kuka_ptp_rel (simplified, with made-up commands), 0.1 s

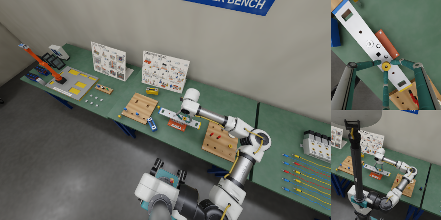R joints 100 20 -86 110 96 -94 157, 518 47 118, 0 0 -100, 40 -92 0, 32, tips 0 -23 200, 19 12 199, -19 11 199. Torso joints 287. Base. Camera 114 22 973, 43 19 -88, 41 -91 0

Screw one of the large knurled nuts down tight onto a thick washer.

PTP_REL {A1 -0.38, A2 -0.17, A3 0.35, A4 -0.06, A5 -0.50, A6 -0.54, A7 -12.27}
GRIP(32.5)
SET_index({index_x 0.3, index_y -1.0, index_z 0.0})
